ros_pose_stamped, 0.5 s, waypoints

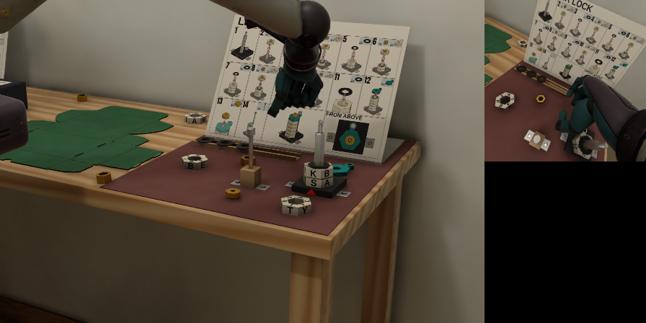R 460 -424 124, -1 35 -94, 100 2 0, 19, tips 17 23 106, 17 71 108, 6 44 74, -10 40 67, -21 39 60. Base. Camera -751 -866 465, 87 37 -32, 39 -92 1
pose: {position: {x: 0.4604, y: -0.4243, z: 0.1245}, orientation: {x: -0.691, y: -0.701, z: -0.123, w: 0.127}}
gripper: {position: 0.0192}
thumb: {thumb_x: 0.0167, thumb_y: 0.0231, thumb_z: 0.1062}
index: {index_x: 0.0167, index_y: 0.0710, index_z: 0.1076}
middle: {middle_x: 0.0062, middle_y: 0.0435, middle_z: 0.0744}
ring: {ring_x: -0.0100, ring_y: 0.0401, ring_z: 0.0666}
little: {little_x: -0.0214, little_y: 0.0391, little_z: 0.0598}
base: {forward: 0.0000, left: 0.0000, turn_left: 0.000}

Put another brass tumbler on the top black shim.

pose: {position: {x: 0.4887, y: -0.3579, z: 0.0390}, orientation: {x: -0.526, y: -0.829, z: -0.102, w: 0.163}}
gripper: {position: 0.0193}
thumb: {thumb_x: 0.0167, thumb_y: 0.0226, thumb_z: 0.1064}
index: {index_x: 0.0165, index_y: 0.0711, index_z: 0.1076}
middle: {middle_x: 0.0062, middle_y: 0.0435, middle_z: 0.0745}
ring: {ring_x: -0.0101, ring_y: 0.0401, ring_z: 0.0660}
little: {little_x: -0.0212, little_y: 0.0391, little_z: 0.0599}
base: {forward: 0.0001, left: 0.0002, turn_left: 0.000}
